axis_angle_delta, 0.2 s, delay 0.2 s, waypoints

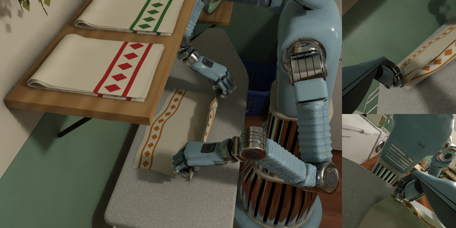R 305 58 950, 3 0 -100, -99 10 -3, 0, tips 16 81 125, 25 97 127, 6 99 127, -11 95 122, -28 98 106. L 341 432 951, 3 0 -100, -100 9 -3, 1, tips 17 -82 125, 25 -98 126, 6 -99 126, -11 -96 122, -28 -99 106. Camera 217 1100 1832, 19 -70 -69, -97 -22 -4

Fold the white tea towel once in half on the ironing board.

right position: 0.6 -0.4 0.0; rotation: -0.42 0.89 -0.15 0.3; gripper: 0.0; thumb: 0.0 0.4 -0.2; index: 0.0 -0.2 -0.1; middle: 0.0 -0.2 -0.1; ring: 0.0 0.0 0.0; little: 0.0 0.0 0.0
left position: 1.1 -0.3 0.0; rotation: -0.21 0.48 0.85 0.5; gripper: 0.0; thumb: 0.0 -0.2 -0.1; index: -0.1 0.2 -0.1; middle: 0.0 0.1 0.0; ring: 0.0 -0.1 0.0; little: 0.0 0.0 0.0
